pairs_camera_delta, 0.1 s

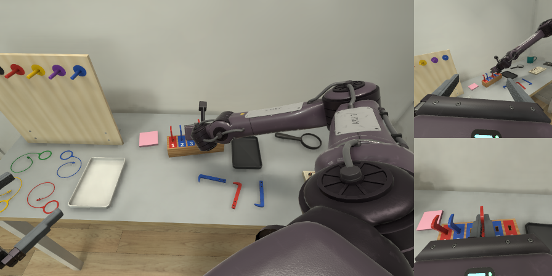R -30 -40 849, -12 -17 98, 99 -11 10, 6. L -316 106 398, 46 -59 66, 85 50 -14, 110. Camera 689, 0 -69 -73

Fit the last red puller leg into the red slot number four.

R: position x=+0 y=+4 z=+4 rotation rx=+0.1 ry=+0.1 rz=-0.1 grip=-6 | L: position x=+0 y=+0 z=+0 rotation rx=+0.1 ry=+0.0 rz=+0.0
